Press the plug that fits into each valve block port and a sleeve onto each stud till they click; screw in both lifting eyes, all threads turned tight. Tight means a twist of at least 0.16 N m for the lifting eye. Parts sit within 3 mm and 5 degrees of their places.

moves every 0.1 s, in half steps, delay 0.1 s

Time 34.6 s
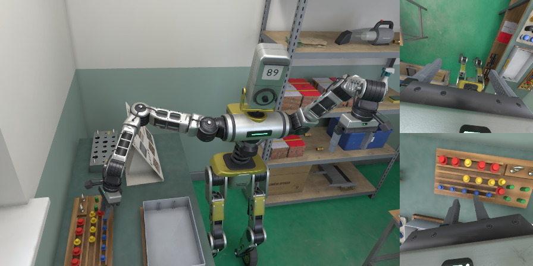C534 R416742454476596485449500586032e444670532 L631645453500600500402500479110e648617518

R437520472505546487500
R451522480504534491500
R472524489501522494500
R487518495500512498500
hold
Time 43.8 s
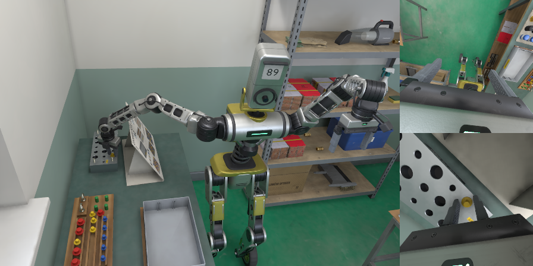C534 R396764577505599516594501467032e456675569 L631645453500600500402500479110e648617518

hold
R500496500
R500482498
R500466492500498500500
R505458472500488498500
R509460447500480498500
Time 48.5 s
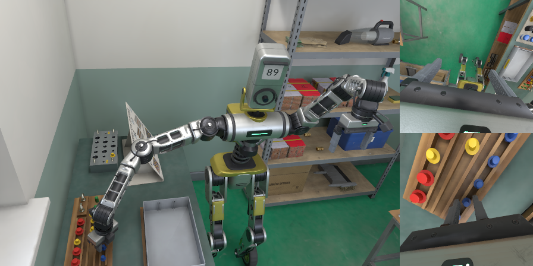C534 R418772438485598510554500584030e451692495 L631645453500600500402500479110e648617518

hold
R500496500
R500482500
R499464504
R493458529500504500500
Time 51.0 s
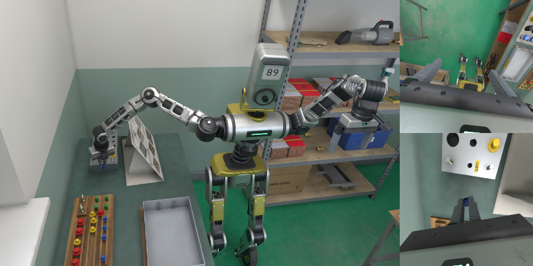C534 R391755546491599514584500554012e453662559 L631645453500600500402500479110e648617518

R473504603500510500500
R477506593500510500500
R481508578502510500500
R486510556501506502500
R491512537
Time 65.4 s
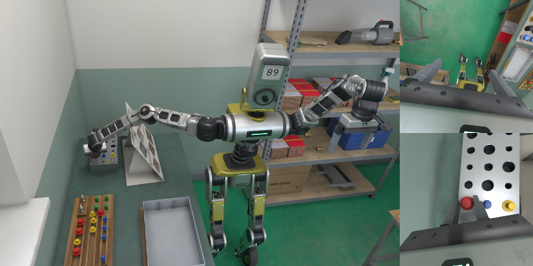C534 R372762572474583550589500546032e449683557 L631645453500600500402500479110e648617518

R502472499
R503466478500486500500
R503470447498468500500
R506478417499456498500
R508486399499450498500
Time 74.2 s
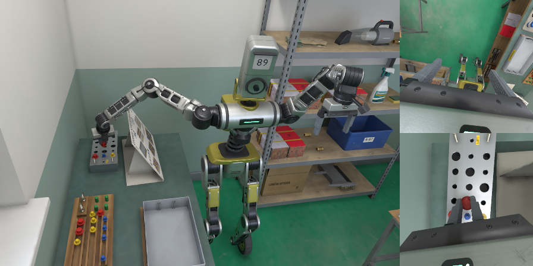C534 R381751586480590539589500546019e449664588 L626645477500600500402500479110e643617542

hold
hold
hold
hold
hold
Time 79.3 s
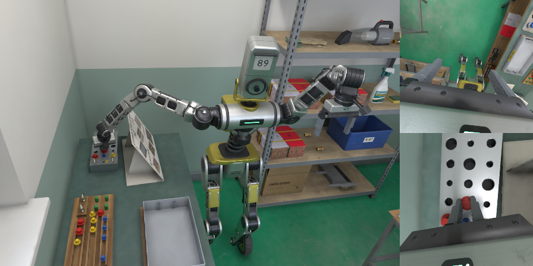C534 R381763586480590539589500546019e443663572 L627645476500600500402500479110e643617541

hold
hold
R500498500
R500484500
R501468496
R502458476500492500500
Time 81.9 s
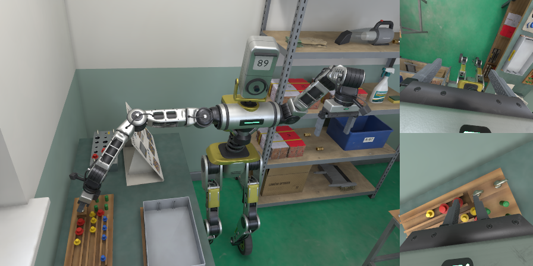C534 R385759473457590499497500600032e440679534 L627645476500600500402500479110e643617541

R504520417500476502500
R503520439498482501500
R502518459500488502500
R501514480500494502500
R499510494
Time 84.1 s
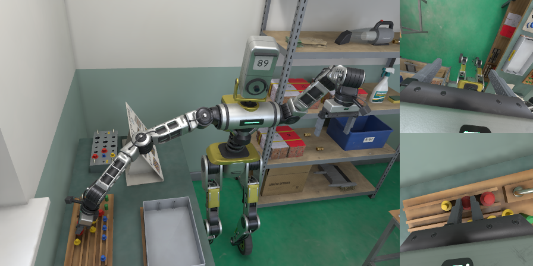C534 R387771456457590491479500598019e447697517 L627645476500600500402500479110e643617541

R500472500
R499454512500504500500
R498442533500512500500
R494442560500520500500
R491452586500526498500
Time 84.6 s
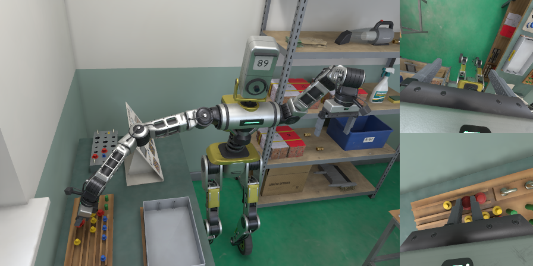C534 R387762459456590493484500599019e444690523 L627645476500600500402500479110e643617541

R491464605500528498500
R491474611500528498500e488428567
R493482614500528498500e495436563
R491488613500526498500e502442560
R491490615500526500500
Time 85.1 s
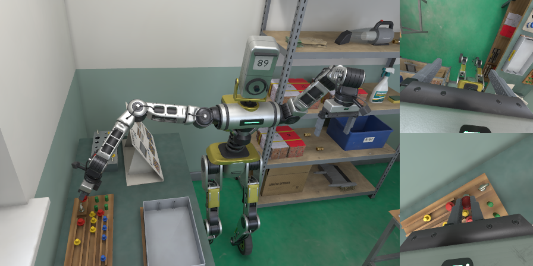C534 R384752489456590505511500599019e439671541 L626645476500600500402500479110e643617541

R491492613500528500500
R493494614500528498500
R493496614500528498500
R491496613500526500500
R491498613502526500500
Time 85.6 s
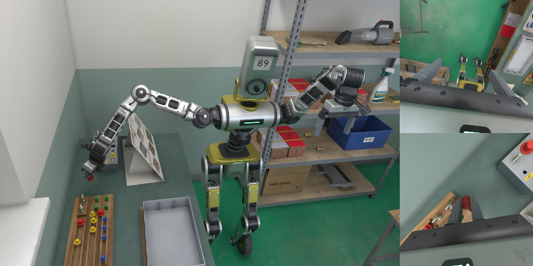C534 R382750521459590515536501593019e442658554 L627645476500600500402500479110e643617541

R493500612500526500500
R491502611500528500500
R491502613500528498500
R493504612500526498500
R493504612502526500500
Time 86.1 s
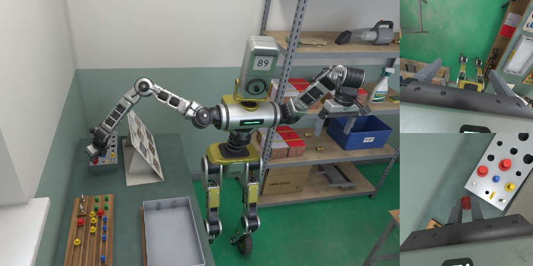C534 R379750552465590525559500581019e445652564 L626645476500600500402500479110e643617541

R493504612502526500500e507508539
R491506611500526500500
R493508612500526500500
R493510612500526500500
R493510612500528500500
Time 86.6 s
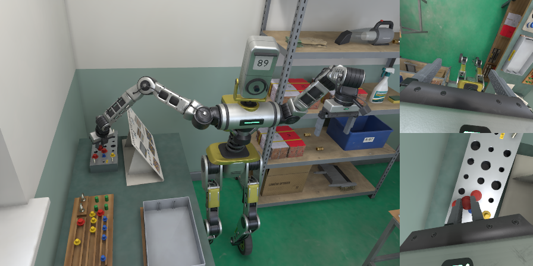C534 R378752582472590533577500564019e447655575 L626645476500600500402500479110e643617541

R493512603502526500500
R495514589502522500500
R496516569500516500500
R497516547500512500500
R498514526
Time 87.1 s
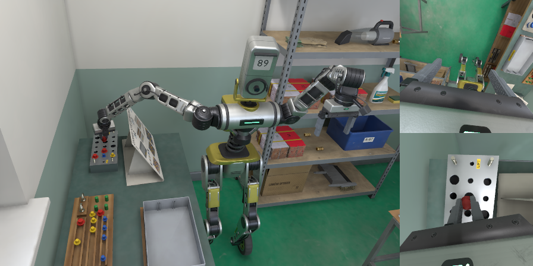C534 R376756607480590538588500547019e447666584 L627645476500600500402500479110e643617541

R500510510
R500506502
hold
hold
hold
R500508498
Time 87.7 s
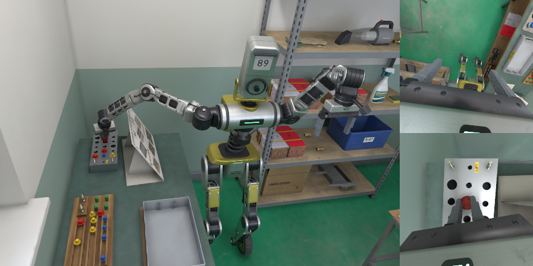C534 R376758609480590539589500546019e447669585 L627645476500600500402500479110e643617541

R500516498
R500520500
R500520500
R500518502e501520506
R500518502e502522509
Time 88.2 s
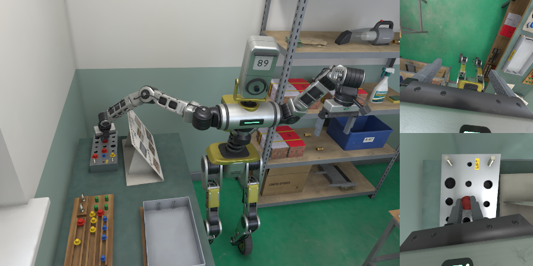C534 R376762609480590539589500546019e447672584 L627645476500600500402500479110e643617541

R499520504e500524508
Re501518506
R500508502500500500500e503508511
R500496500e503498511
R500494500
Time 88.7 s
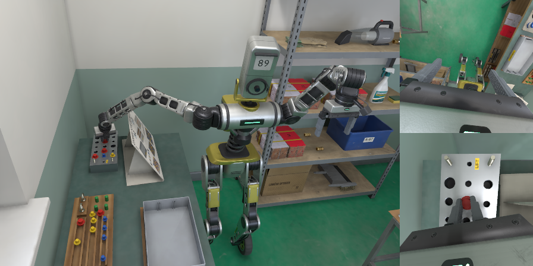C534 R376763609480590539589500546019e448674587 L627645476500600500402500479110e643617541

hold
hold
R502498500
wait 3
R500500500
hold
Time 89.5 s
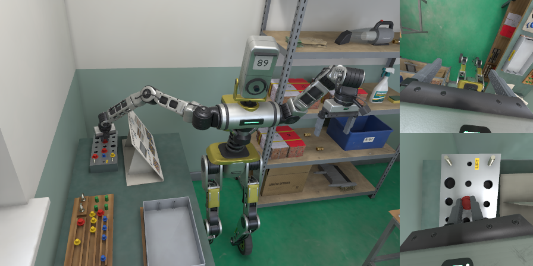C534 R376763609480590539589500546019e448674587 L626645476500600500402500479110e643617541

hold
hold
R500500500500500500513
hold
hold
hold
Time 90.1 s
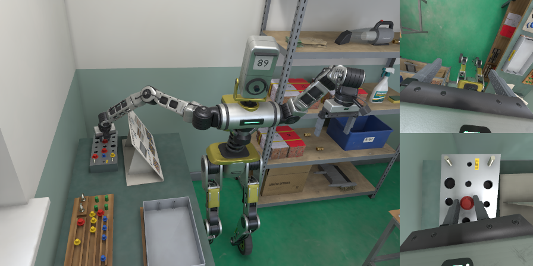C534 R376763609480590539589500546032e448674587 L627645476500600500402500479110e643617541

R500496500
R500480500
R500466492
R502466467500492500500
R504472439502482500500
R505480413502478500500
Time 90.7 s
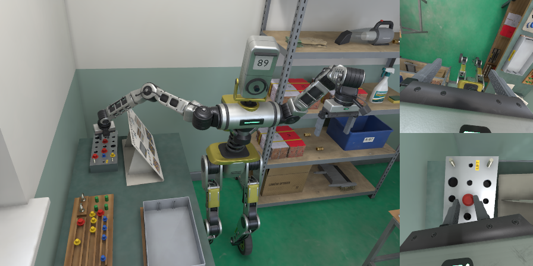C534 R376758607480590539589500546032e449669587 L627645476500600500402500479110e643617541

R507488397502476500500
R508494391501476502500
R508498391501476502500
R506500390501476502500
R506500390502474500500
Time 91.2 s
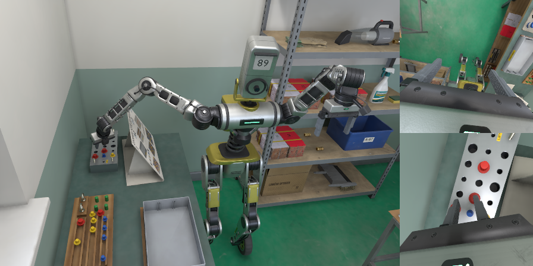C534 R378753578469589535575500566032e447658578 L627645476500600500402500479110e643617541

R508502391502474500500
R508502391501476502500
R509504389501476502500
R508504391501476502500
R506504390501476502500
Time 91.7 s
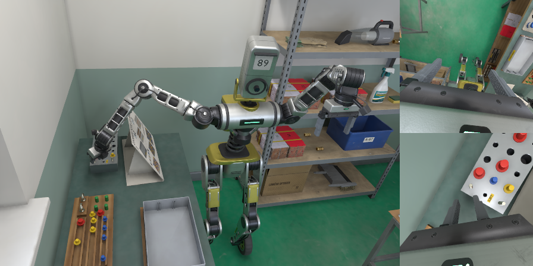C534 R380754551461587529559500581032e443657566 L627645476500600500402500479110e643617541

R506504390500476502500
R509506389500474502500
R509506389501474502500
R506506390501476502500
R508508391501476504500
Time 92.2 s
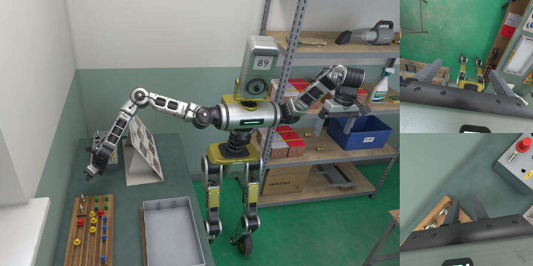C534 R383755517453586518536500593032e440663554 L627645476500600500402500479110e643617541

R509508389499474504500
R509508389500474502500
R508508391500476502500
R509510389499476504500
R509510389499474504500
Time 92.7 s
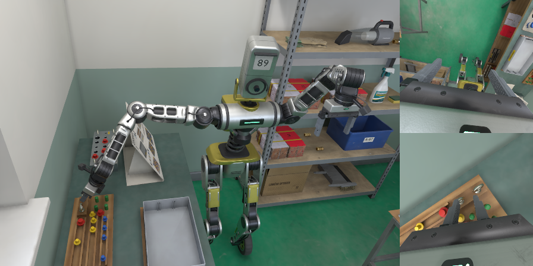C534 R385757487448585507514500599032e439674540 L627645476500600500402500479110e643617541

R509512389499474504500
R509512389499476504500
R510514391499476504500
R509514403499478504500
R507514421500480502500
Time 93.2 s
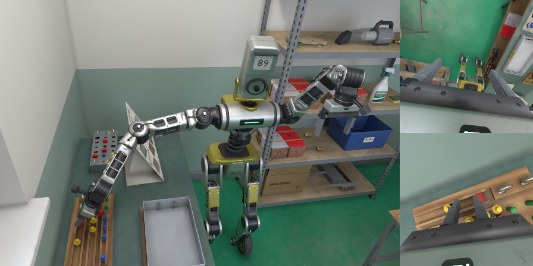C534 R387761457446584495490500600032e444689522 L626645476500600500402500479110e643617541

R504514443500486502500
R503514464500492502500
R500512482
R498508493
hold
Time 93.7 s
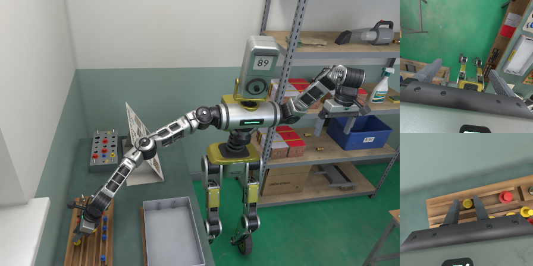C534 R389765443446583489480500598032e453697509 L627645476500600500402500479110e643617541

hold
R500502500
R502510500
R502518499500498502500
R500522498
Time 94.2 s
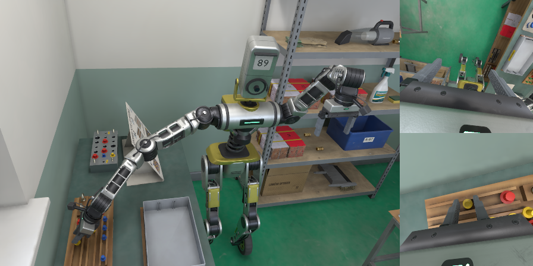C534 R389767443445583489479500598032e454698508 L627645476500600500402500479110e643617541

R500522500500500500500
R500514500
hold
hold
hold
R500498500500500500468
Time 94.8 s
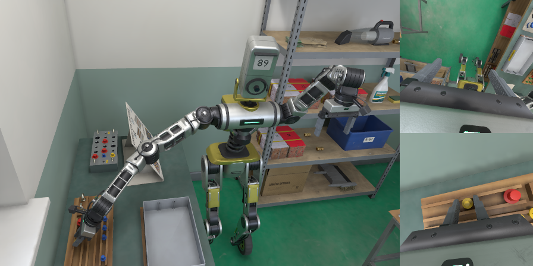C534 R389770443445583488479500598032e456701506 L627645476500600500402500479110e643617541

hold
R500500500
hold
R500490500
R500472500e483476512
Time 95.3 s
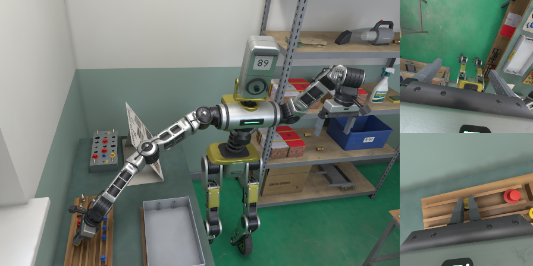C534 R389770443445583488479500598012e456701507 L627645476500600500402500479110e643617541

R499458514500506500500e471462528
R496450542500516498500
R493452572499526496500
R491462597499530496500
R492472609501532496500
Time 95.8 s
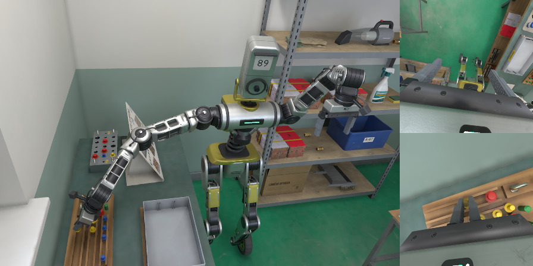C534 R388758454445583495493501600012e447691517 L627645476500600500402500479110e643617541

R491476613501532496500
R491482615501534496500
R492486617501534496500
R492488615499532496500
R491490615499532496500
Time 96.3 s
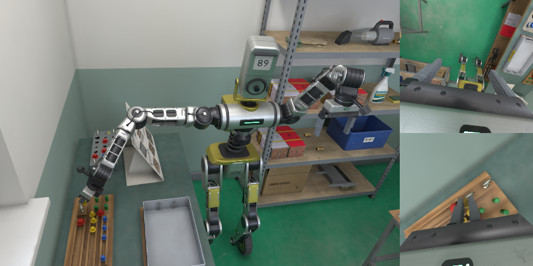C534 R386753485448585512523500597012e439677537 L626645476500600500402500479110e643617541

R491490615499534496500e500462560
R493492614501534496500
R493494614499532496500
R492496615499532498500
R493496614499532498500
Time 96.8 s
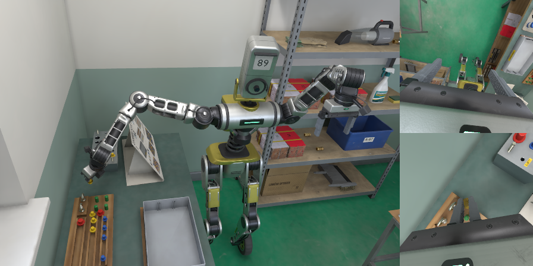C534 R384751513456587524549500587012e439666553 L626645476500600500402500479110e643617541

R493496612499532496500
R493498612499532498500
R493500614499532498500
R493500614499532498500e512494544
R493500612499532498500e512500544
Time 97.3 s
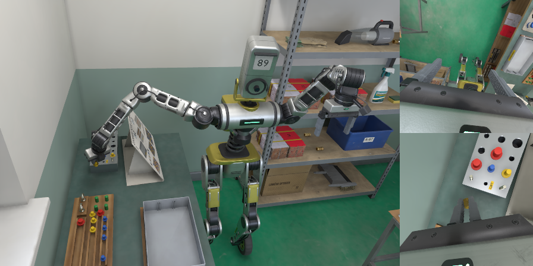C534 R381750548469588535575500566012e442659565 L627645476500600500402500479110e643617541

R493504612499532498500
R493504612499532498500
R493506612498532500500
R494510610496532499500
R496512602496530499500
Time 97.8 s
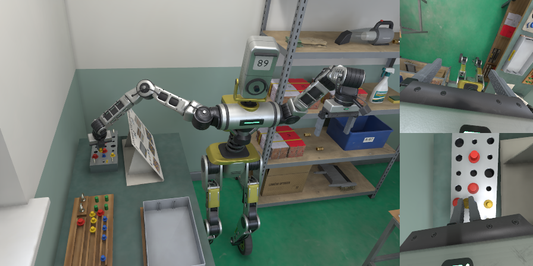C534 R380752575481589541590500543012e445661576 L627645476500600500402500479110e643617541

R497516588498526500500
R496518567500520500500
R496522542500514500500
R499520522500508500500
R500512508
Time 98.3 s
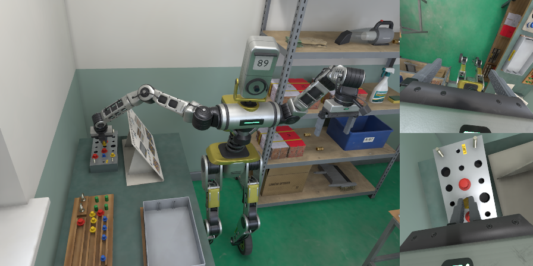C534 R379757597491590542598500521012e446670582 L626645476500600500402500479110e643617541

R500506502
hold
hold
hold
R500506500
R500514502
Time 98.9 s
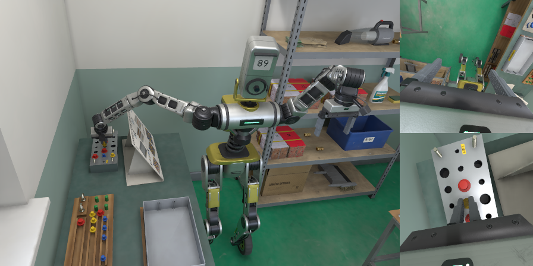C534 R379758598491590542598500521012e445672581 L627645476500600500402500479110e643617541

R500518502
R500518500
R500520502
R499520504e497524503
R499520506e501522506
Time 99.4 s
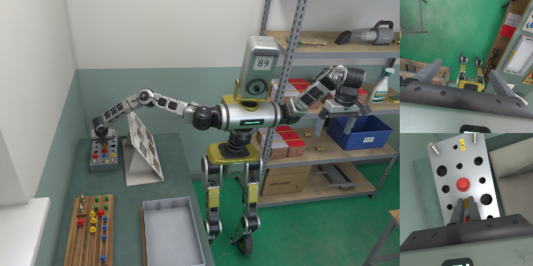C534 R379762598491590542598500521012e445675581 L627645476500600500402500479110e643617541

Re502516507
R499508504
R500498502
R500496502
R500494502
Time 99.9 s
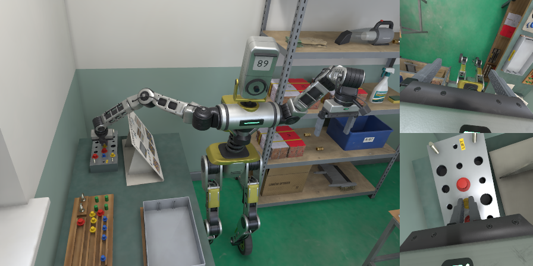C534 R379762598491590542598500521012e445676582 L626645476500600500402500479110e643618541

hold
hold
R500500500
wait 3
R500500500500500500520
hold
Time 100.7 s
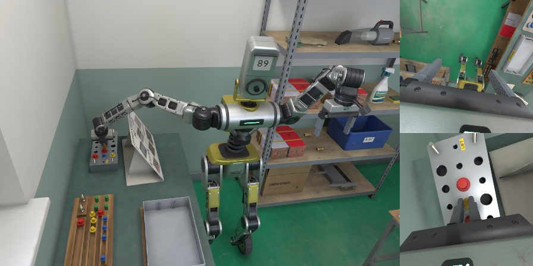C534 R379762598491590542598500521012e445676582 L626645476500600500402500479110e643618541

hold
R500500498
R500494498
R500478500
R503472488500498500500
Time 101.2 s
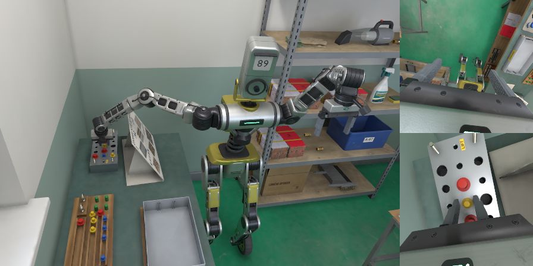C534 R379762598491590542598500521032e445675582 L626645476500600500402500479110e643618541

R510480459498490500500
R517492428498484500500
R520498408498480500500
R523500398499480498500
R524500395497480497500
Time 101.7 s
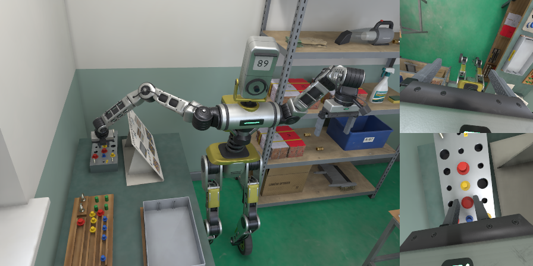C534 R382757584486591540595500531032e446667581 L627645476500600500402500479110e643618541

R526502395496478499500
R526502395498478500500
R526502393499480498500
R524502395497480497500
R524502395496478499500
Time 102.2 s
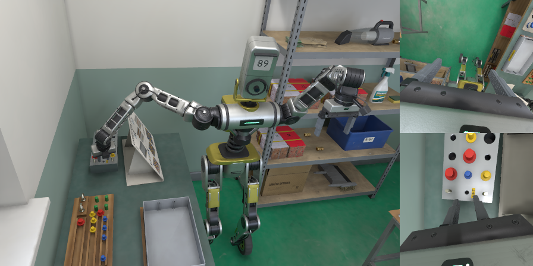C534 R389757555480592535587500550032e443663572 L627645476500600500402500479110e643618541

R526502395498478500500
R526504395499478498500
R526504395497478497500
R526504395497480497500
R526504395498480500500e489532452
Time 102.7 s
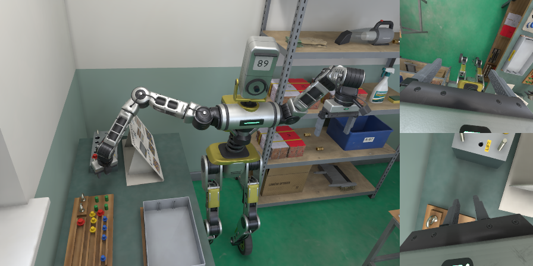C534 R396758526475593528575500567032e440665561 L626645476500600500402500479110e643618541

R526504395498478500500
R526504393499478498500
R526506395499478498500
R526506395499478498500
R524506395499480498500
